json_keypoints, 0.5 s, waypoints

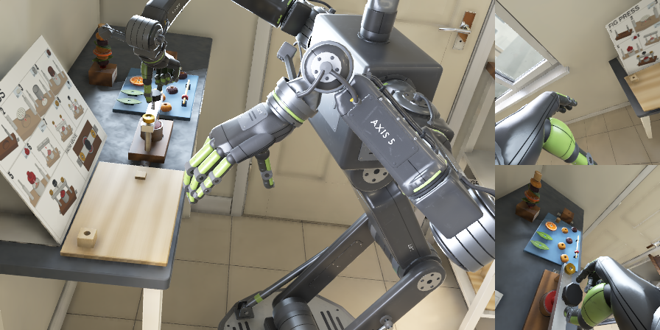R 433 -260 149, 0 -1 -100, -52 -86 1, 30, tips 15 16 124, 15 78 125, 6 43 74, -10 40 66, -21 39 59. L 406 359 325, 0 -1 -100, -100 0 0, 96, tips 15 12 123, 21 -106 124, 4 -106 125, -13 -107 122, -28 -104 102. Base. Camera 613 987 806, -28 -78 -56, -96 26 13
{"right": {"points": [432.9, -258.4, 269.0, 445.6, -238.5, 148.7, 419.7, -281.7, 149.4], "thumb": [14.8, 15.5, 123.8], "index": [15.0, 78.5, 125.2], "middle": [6.5, 43.3, 73.8], "ring": [-9.7, 40.1, 65.6], "little": [-21.4, 39.3, 59.0]}, "left": {"points": [406.2, 360.0, 444.6, 348.4, 359.3, 324.5, 464.4, 359.3, 324.7], "thumb": [15.1, 12.0, 123.1], "index": [21.1, -105.7, 124.2], "middle": [4.0, -106.2, 125.3], "ring": [-12.5, -106.9, 121.5], "little": [-28.1, -104.4, 102.2]}, "base": [0.0, 0.0, 0.000]}

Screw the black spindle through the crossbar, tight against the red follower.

{"right": {"points": [433.8, -260.6, 268.1, 419.6, -240.5, 148.0, 446.0, -284.1, 148.3], "thumb": [14.7, 16.1, 123.9], "index": [14.6, 78.6, 125.2], "middle": [6.5, 43.9, 73.3], "ring": [-9.7, 40.0, 66.2], "little": [-20.9, 39.4, 58.7]}, "left": {"points": [406.3, 359.6, 444.8, 348.6, 358.9, 324.7, 464.6, 358.9, 325.0]}, "base": [-0.1, -0.1, 0.000]}
